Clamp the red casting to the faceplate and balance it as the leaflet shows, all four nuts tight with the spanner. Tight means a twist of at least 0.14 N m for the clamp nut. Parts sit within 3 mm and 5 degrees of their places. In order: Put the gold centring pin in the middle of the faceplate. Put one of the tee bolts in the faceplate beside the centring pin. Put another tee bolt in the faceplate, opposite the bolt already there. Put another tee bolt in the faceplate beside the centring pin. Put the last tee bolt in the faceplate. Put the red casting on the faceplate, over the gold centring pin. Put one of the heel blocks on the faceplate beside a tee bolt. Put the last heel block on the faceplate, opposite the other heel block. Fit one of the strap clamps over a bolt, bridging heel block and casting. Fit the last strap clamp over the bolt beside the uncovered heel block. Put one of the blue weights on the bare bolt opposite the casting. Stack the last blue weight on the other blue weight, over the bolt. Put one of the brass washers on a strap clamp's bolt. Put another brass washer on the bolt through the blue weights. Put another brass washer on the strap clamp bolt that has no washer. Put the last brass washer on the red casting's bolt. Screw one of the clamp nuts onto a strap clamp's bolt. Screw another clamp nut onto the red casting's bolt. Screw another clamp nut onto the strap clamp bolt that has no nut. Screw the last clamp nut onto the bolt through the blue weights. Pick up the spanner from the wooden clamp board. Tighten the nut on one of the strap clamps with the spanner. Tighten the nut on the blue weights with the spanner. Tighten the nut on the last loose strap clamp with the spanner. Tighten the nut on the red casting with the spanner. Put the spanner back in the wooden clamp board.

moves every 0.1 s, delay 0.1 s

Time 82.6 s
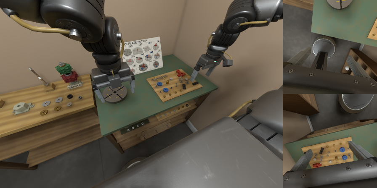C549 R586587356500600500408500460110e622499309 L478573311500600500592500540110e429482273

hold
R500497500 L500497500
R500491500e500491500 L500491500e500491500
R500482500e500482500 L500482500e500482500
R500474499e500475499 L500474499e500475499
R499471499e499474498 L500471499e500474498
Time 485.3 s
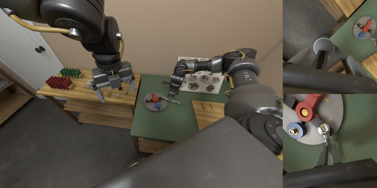C549 R560654368499600497544504590013e606555343 L478573311500600500592500540110e428483274

hold
R498499496500507500500
R496499493500515500500
R495499491500519500500
R494500491500519500500
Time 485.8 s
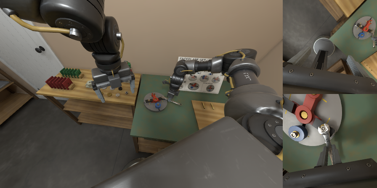C549 R559654366498600497555503584013e606555342 L478573311500600500592500540110e428483274

R494500492500519500500
R493500492500519501500
R493500493500519500500
R492499493499519500500
R492499494499519500500
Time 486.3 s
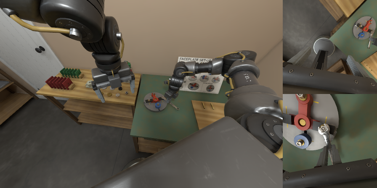C549 R556654363497600498579503562013e607557342 L478573311500600500592500540110e428483274

R491500494500519501500e497498502
R491500495500520501500e495499503
R490500495500520500500e496502502
R490499496499519500500e496503502
R490499497499518501500
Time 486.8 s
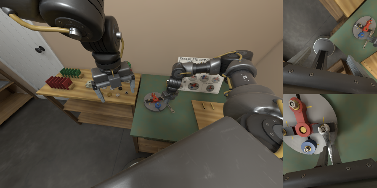C549 R552654360497600499593503536013e605557343 L478573311500600500592500540110e428483274

R492500498500515501500
R494500499500511501500
hold
hold
R499499500
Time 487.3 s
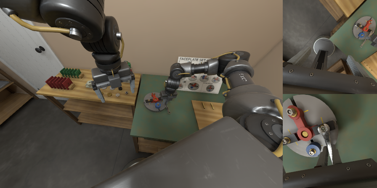C549 R549654359497600500599503515013e603558344 L478573311500600500592500540110e428483274

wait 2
R495499499500508500500
R491499499500516500500
R489500499500519500500
R490500500500519501500
R492500500500515501500
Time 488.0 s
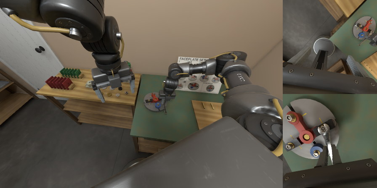C549 R546654359497600500600503496013e601559345 L478573311500600500592500540110e428483274

R494500501500511501500
hold
hold
hold
R500500500500498500500
R502499500500495500500
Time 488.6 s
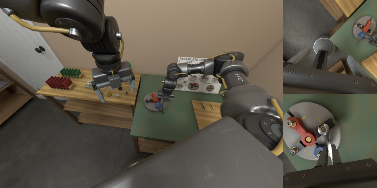C549 R544654359497600501599503484013e599559346 L478573311500600500592500540110e428483274

R502498500
R501495500
R500491500500499500500
R500487499
R498481494
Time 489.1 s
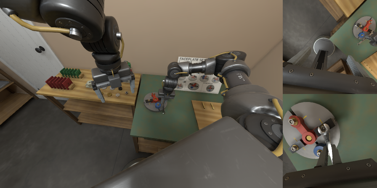C549 R545651359497600500599503489013e600558345 L478573311500600500592500540110e428483274

R495478486500499500500
R488483472500498500500e495489503
R483492460500497500500e486489507
R480500454500497500500e478492510
R482506457
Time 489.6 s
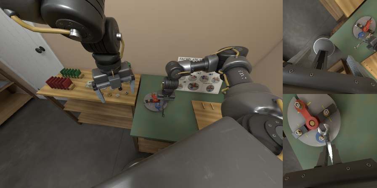C549 R539645347496600501600504492013e599554346 L478573311500600500592500540110e428483274

R488512470499498500500
R494517484
R498517494
R500514498
R500510500
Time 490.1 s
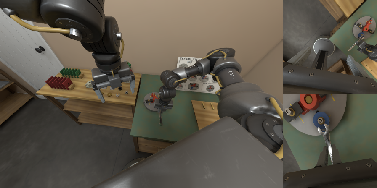C549 R535651336496600500600504494013e591557349 L478573311500600500592500540110e428483274

R500507500
R499504500
hold
R500500500
hold
hold
